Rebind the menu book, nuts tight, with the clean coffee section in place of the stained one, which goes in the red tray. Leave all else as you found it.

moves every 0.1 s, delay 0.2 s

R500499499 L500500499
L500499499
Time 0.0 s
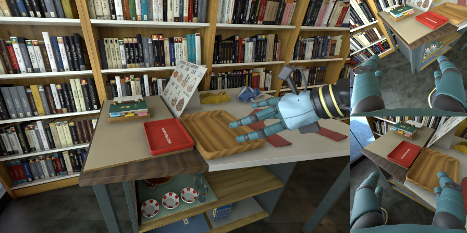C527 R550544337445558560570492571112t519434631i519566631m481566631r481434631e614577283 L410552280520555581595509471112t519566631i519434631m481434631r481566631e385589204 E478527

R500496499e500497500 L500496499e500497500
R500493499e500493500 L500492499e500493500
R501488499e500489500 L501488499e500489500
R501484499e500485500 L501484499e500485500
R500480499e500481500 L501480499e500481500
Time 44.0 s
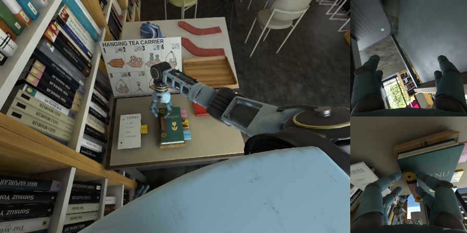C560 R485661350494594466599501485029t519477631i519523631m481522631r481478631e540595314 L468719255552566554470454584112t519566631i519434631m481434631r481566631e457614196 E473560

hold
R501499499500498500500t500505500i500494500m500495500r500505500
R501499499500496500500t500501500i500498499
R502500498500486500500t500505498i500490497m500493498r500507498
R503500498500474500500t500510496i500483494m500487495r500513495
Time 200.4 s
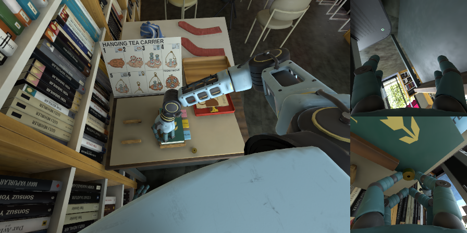C560 R486661319473594480560500420019t518482631i519518631m481506627r481494627e567572329 L468719255552566554470454584112t519566631i519434631m481434631r481566631e457614196 E473560

R502499506500571501500
R503499506501572501500
R504499505501572500500
R506499505501572500500
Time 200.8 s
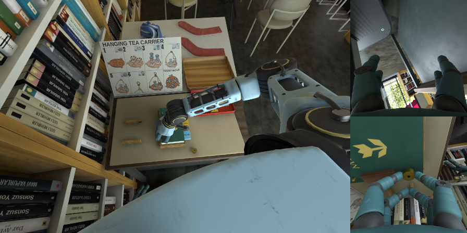C560 R485661321467594506484500401019t518482631i519518631m481506627r481494627e573577325 L468719255552566554470454584112t519566631i519434631m481434631r481566631e457614196 E473560

R507499504501572500500e480528487
R508499503501572500500e475527486
R508500501501572500500e472526485
R508500499501572500500e471526483
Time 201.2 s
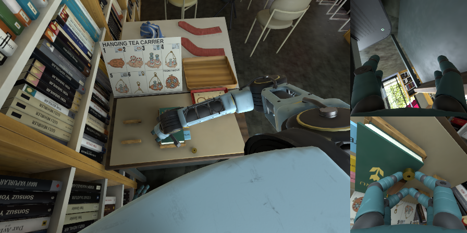C560 R487661324481594528417500444019t518483631i519518631m481506627r481494627e569587320 L468719255552566554470454584112t519566631i519434631m481434631r481566631e456614196 E473560

R508499497500572500500e471525482
R508499496500571500500e472523481
R507499494500571500500e474521480
R506499493501571500500e476518480
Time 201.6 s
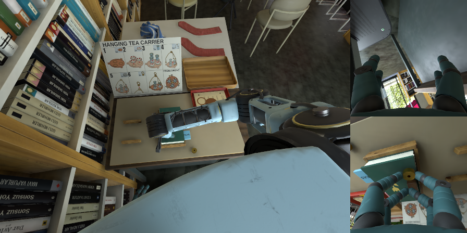C560 R490661325508594533403500523019t518483631i519519631m481506627r481494627e560596315 L468719255552566554470454584112t519566631i519434631m481434631r481566631e456614197 E473560

R504499492501571500500
R503499491501571500500
R502500491500571500500
R500500491500570500500
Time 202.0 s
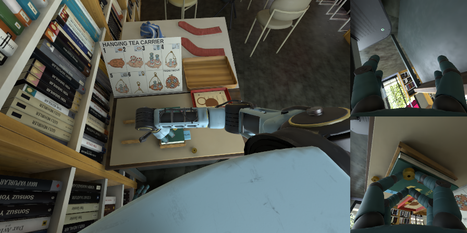C560 R493661323529594517450500587019t519483631i519519631m481506627r481494627e552602308 L468719255552566554470454584112t519566631i519434631m481434631r481566631e457614196 E473560

R499500492500570500500
R497499492501570500500e495511480
R496499493501571500500e498511479
R495499494501569500500e501511477
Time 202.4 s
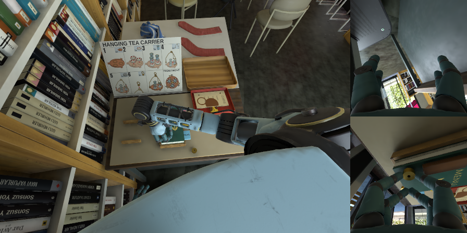C560 R493661319533594490529500596019t519483631i519519631m481506627r481494627e547607301 L468719255552566554470454584112t519566631i519434631m481434631r481566631e457614196 E473560

R495499496500559500500e502510478
R496499497500547500500
R498500498500529500500
hold
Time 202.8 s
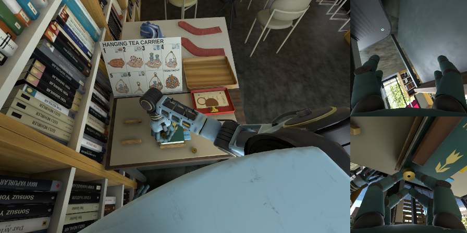C560 R491661317516594470588500547019t519483631i519519631m481506627r481494627e547610293 L468719255552566554470454584112t519566631i519434631m481434631r481566631e456614196 E473560

hold
hold
hold
hold
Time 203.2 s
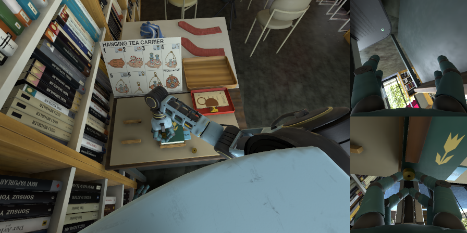C560 R490662317508594467597500523019t519483631i519519631m481506627r481494627e547612290 L468719255552566554470454584112t519566631i519434631m481434631r481566631e456614197 E473560

hold
R501499499t500512496i500479491
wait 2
Rt500506498i500489496m500497499r500503499
R501498499500497500500t500501500i500501500m500501500r500501500
R502496499500487500500t500498500i500503500m500502500r500498500
R504493499500473500500t500496500i500504500m500504500r500496500
R505492501501455500500i500504500m500504500r500495500
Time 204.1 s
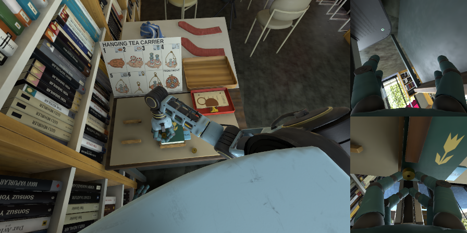C560 R490661317509594467597500525022t519482631i519520631m481507627r481493627e547612290 L468719255552566554470454584112t519566631i519434631m481434631r481566631e456614196 E473560

R506493503501440500500i500502500
R506496505500430500500m500508502r500492502
R505498506500426499500m500509503r500491503
R504499507500425499500t500499500m500509503r500491503e507485526
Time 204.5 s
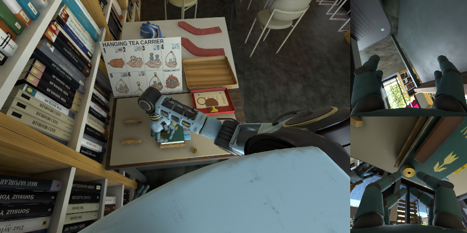C560 R492659318526594479564500577029t519478631i519523631m481512627r481488627e547608298 L468719255552566554470454584112t519566631i519434631m481434631r481566631e456614197 E473560

R503499507500425499500m500507502r500493502e511485526
R501499507499425499500e514484525
R500500507499424499500m500503501r500497501e518484523
R498500506499424499500e521482522
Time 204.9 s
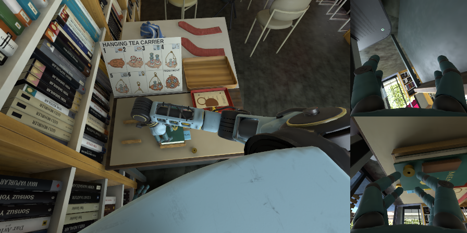C560 R493659321534594504493499600030t519477631i519523631m481520630r481480630e549605304 L468719255552566554470454584112t519566631i519434631m481434631r481566631e457614197 E473560

R496500506499425499500
R495499504499425500500
R494499503499425500500
R493499501500424500500
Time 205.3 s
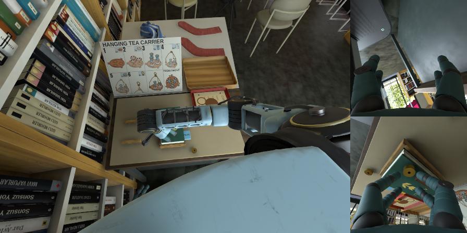C560 R492659324520594528419500559030t519477631i519523631m481522631r481478631e555599311 L468719255552566554470454584112t519566631i519434631m481434631r481566631e456614197 E473560

R493500499500425500500e530472518
R493500497500425500500e528469517
R493499496500425500500
R494499494500424500500
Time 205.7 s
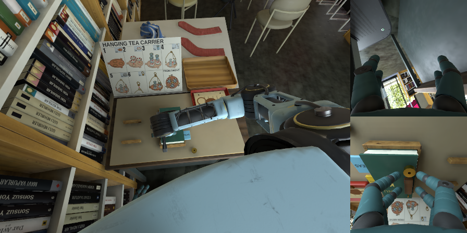C560 R488659325492594534403500477030t519477631i519523631m481523631r481478631e565591318 L468719255552566554470454584112t519566631i519434631m481434631r481566631e456614197 E473560

R495499493500424500500
R496499492499424500500
R497499493499425500500
R498498493499425500500
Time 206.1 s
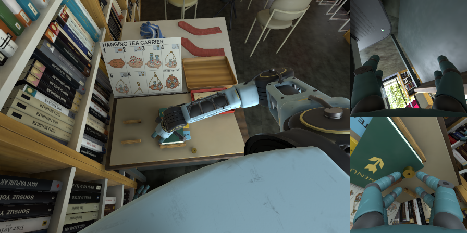C560 R486659322469594513465501406030t519477631i519523631m481523631r481478631e573579324 L468719255552566554470454584112t519566631i519434631m481434631r481566631e456614197 E473560

R500499493500425500500
R502500493500424500500
R503502493500426500500
R503505494499436500500
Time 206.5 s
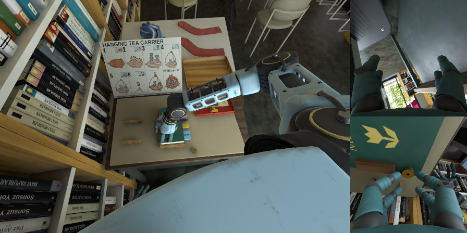C560 R486660319469594488538501408030t519477631i519523631m481523631r481478631e571573327 L468719255552566554470454584112t519566631i519434631m481434631r481566631e456614197 E473560

R503506495499449500500
R502505497499468500500
hold
hold
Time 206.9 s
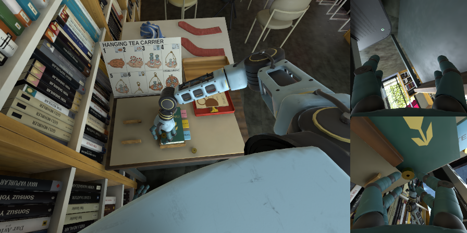C560 R487661317485594470589500455030t519477631i519523631m481523631r481478631e563572329 L468719255552566554470454584112t519566631i519434631m481434631r481566631e456614197 E473560

hold
hold
R499499499t500505500i500494500m500495500r500505500
R499499499500501500500i500490500
R499499499500502500500t500505500i500495500m500495500
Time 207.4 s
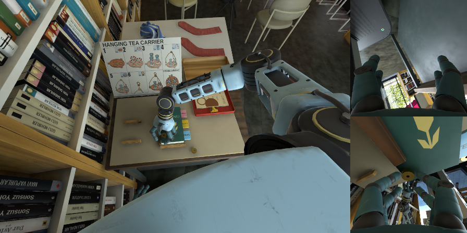C560 R488662317487594468593500462030t519477631i519523631m481523631r481478631e561572330 L468719255552566554470454584112t519566631i519434631m481434631r481566631e456614197 E473560

R499500499500503500500t500499500i500500499m500495500r500505500
R499500499500509501500t500499500i500500499m500495500r500505500
R498500500501518501500t500502499i500497499m500499500r500501500e507498500
R497500502501535500500t500513496i500481494m500486494r500514494
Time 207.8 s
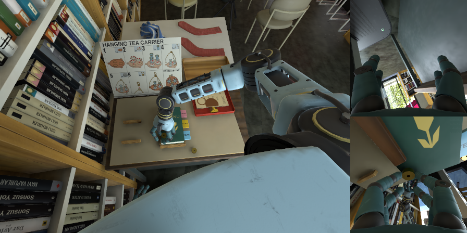C560 R487662317487594469592500461023t519480631i519520632m481517631r481483631e561572330 L468719255552566554470454584112t519566631i519434631m481434631r481566631e456614197 E473560

R496500503501551500500t500523490i500467483m500472484r500528484
R497500504500561500500t500529485i500459474m500464476r500535476
R498499505500566501500m500473481r500526481
R499499505499567501500i500460474r500526482
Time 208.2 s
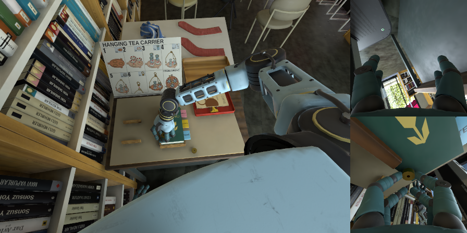C560 R486662318478594476575500433020t519482631i519518631m481506627r481494627e565572329 L468719255552566554470454584112t519566631i519434631m481434631r481566631e456614197 E473560

R499499506500568501500
R501499506500567501500
R502499506500568501500
R504499505500568501500
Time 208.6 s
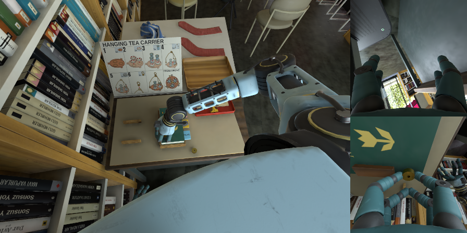C560 R485662320466594497509500400018t518483630i519517631m481505627r481495626e571575326 L468719255552566554470454584112t519566631i519434631m481434631r481566631e456614196 E473560

R505499505501568500500e490527487
R506499504501568500500e483526488
R507499503501567500500
R507499501501566500500
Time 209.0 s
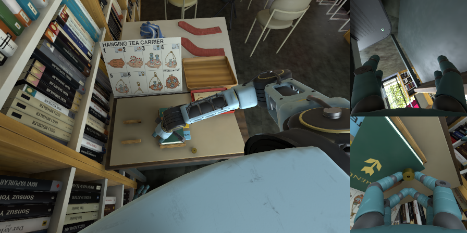C560 R486662323473594521437500422018t518483630i519517631m481505627r481495627e571584321 L468719255552566554470454584112t519566631i519434631m481434631r481566631e456614196 E473560

R507499500500563500500
R507499498500559500500
R506499497500553500500
R505499497500543499500
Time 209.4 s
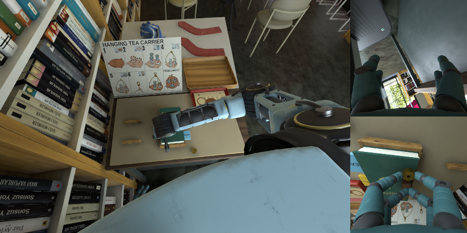C560 R488662325495594534401500486018t518483630i519517631m481505627r481495627e565592317 L468719255552566554470454584112t519566631i519434631m481434631r481566631e456614197 E473560

R504499497500533499500
R503499497500520499500
hold
hold
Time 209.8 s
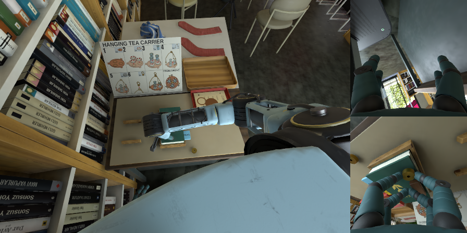C560 R491662324513594532408500538018t518483630i519517631m481505627r481495627e559598313 L468719255552566554470454584112t519566631i519434631m481434631r481566631e456614196 E473560

hold
hold
R502499497500511500500e495501500
R502499497500523500500
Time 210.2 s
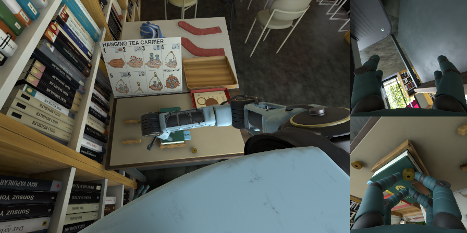C560 R491662324516594531411500546018t518483630i519517631m481505627r481495627e558598312 L468719254552566554470454584112t519566631i519434631m481434631r481566631e456614196 E473560

R503499495500538500500
R504499494500547500500
R503499494500547500500
R503499494500541500500
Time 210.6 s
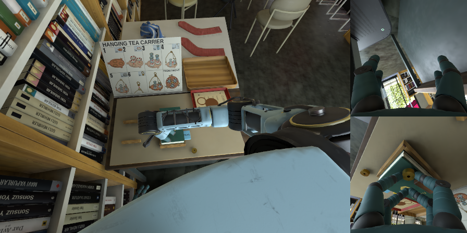C560 R492662324523594525427499569018t518483630i519517631m481505627r481495627e555600311 L468719254552566554470454584112t519566631i519434631m481434631r481566631e456614196 E473560

R502499495500527500500
hold
hold
hold
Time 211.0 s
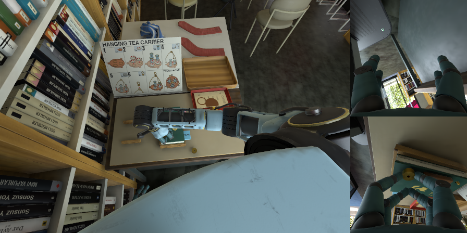C560 R493662322532594513463499593018t518483630i519517631m481505627r481495627e551603306 L468719254552566554470454584112t519566631i519434631m481434631r481566631e457614196 E473560

hold
R500498497499510500500
R501498496499522500500t500526487i499459473
R500498494500538501500
R500499493500547501500e492507489
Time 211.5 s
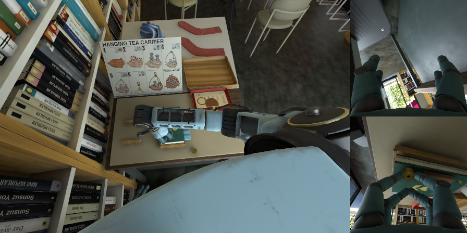C560 R493662322532594512467499594018t518483630i519518631m481505627r481495627e551603306 L468719254552566554470454584112t519566631i519434631m481434631r481566631e457614196 E473560

R499499493500548500500
R499499494500541500500
R499499495500527500500
hold
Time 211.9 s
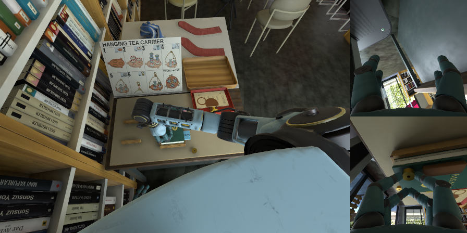C560 R493662320534594496514499599018t518483630i519517631m481505627r481495627e548606302 L468719254552566554470454584112t519566631i519434631m481434631r481566631e456614196 E473560

hold
hold
hold
R500499497499508500500
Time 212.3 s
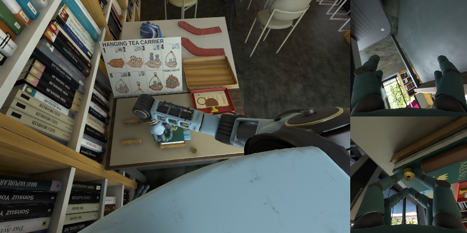C560 R493662319532594488537499593018t518483630i519517631m481505627r481495627e547607300 L468719254552566554470454584112t519566631i519434631m481434631r481566631e456614196 E473560

R499499496499518501500
R498499495500531501500
R497499495500538501500i499459473
R497499495500538500500i499459473
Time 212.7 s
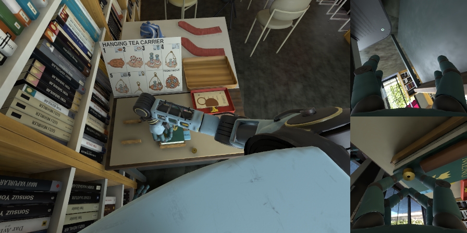C560 R492662319530594484548500588018t518483630i519517631m481505627r481495627e547607299 L468719254552566554470454584112t519566631i519434631m481434631r481566631e457614196 E473560

R497499496500533500500i499459473
R498499497500522500500i498459473
Ri498459473
R500499498i498459473
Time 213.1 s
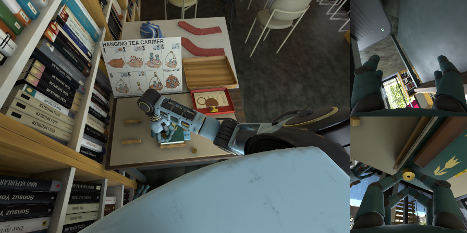C560 R491662317521594474579499562018t518483630i519517631m481505627r481495627e546609295 L468719254552566554470454584112t519566631i519434631m481434631r481566631e457614196 E473560

Ri498459473
Ri498459473
Ri498459473
Rt501514495i499477489m500486492r500514492
Rt500499500i500499500m500501500r500501500
Rt500498500i500502500m500502500r500498500
Rt500496500i500504500m500504500r500496500
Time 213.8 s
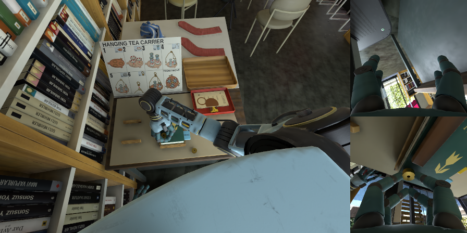C560 R491662317520594472582499557018t518483630i519517631m481505627r481495627e546610294 L468719254552566554470454584112t519566631i519434631m481434631r481566631e457614196 E473560

Rt500493500i500507500m500511502r500488502
Rt501493501i500507500m500513503r500486503
Rt501497500i500504500m500513503r500487503
Ri500501500m500510502r500491502
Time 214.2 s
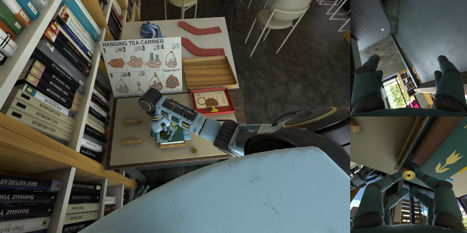C560 R491661317520594472582500557027t518478631i519522631m481510627r481490627e546610294 L468719255552566554470454584112t519566631i519434631m481434631r481566631e456614197 E473560

Rt500501500r500494501
Rr500496501
hold
R501499499
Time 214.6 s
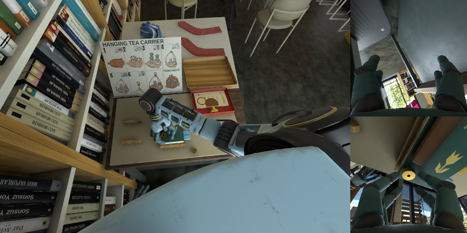C560 R491662317520594472582500557035t519475631i519526631m481523630r481478630e546610294 L468719255552566554470454584112t519566631i519434631m481434631r481566631e456614197 E473560

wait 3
R500491499
R501483499500499500500e504496508
R503477499500494500500e511491520
R507477498500486500500e517485530
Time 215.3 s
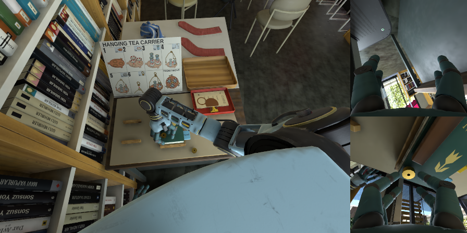C560 R491660317520594472582500557034t518475631i519526631m481524631r481475631e547610294 L468719255552566554470454584112t519566631i519434631m481434631r481566631e456614197 E473560

R514484497500472500500e522478538
R520491496500459500500e524471543
R527497495499445500500e526462547
R532499494499436499500e526459544
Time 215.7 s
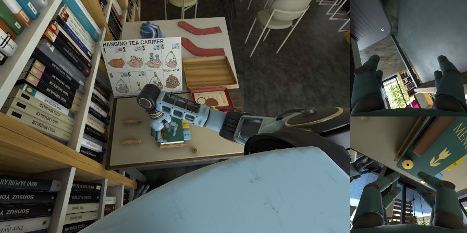C560 R494653317526594479565499576034t518475631i519526631m481524631r481475631e553604306 L468719255552566554470454584112t519566631i519434631m481434631r481566631e456614197 E473560

R536500493499430499500e527464533
R536500492499428499500e529472521
R533500492499427499500e530477513
R530499492499426499500e532477509
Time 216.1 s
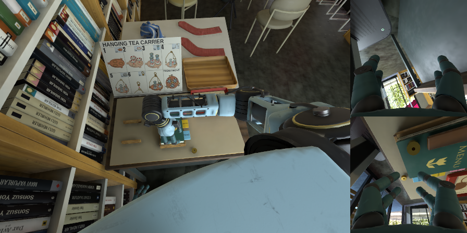C560 R503653316533594500505498600034t518475631i519526631m481524631r481475631e560594316 L468719255552566554470454584112t519566631i519434631m481434631r481566631e456614196 E473560

R528499492499427498500e535475507
R528499491499427498500e541474503
R527500490499427499500m500501500e547473497
R526499488500427499500e552469492
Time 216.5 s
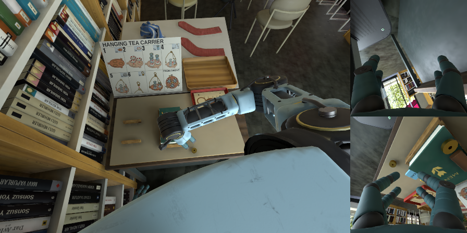C560 R513653314523594525429499570034t518475631i519526631m481524631r481475631e570586320 L468719255552566554470454584112t519566631i519434631m481434631r481566631e456614197 E473560

R526499486500427500500e554464486
R525499484500428500500e554459482
R523500484500433500500
R519501486500440500500
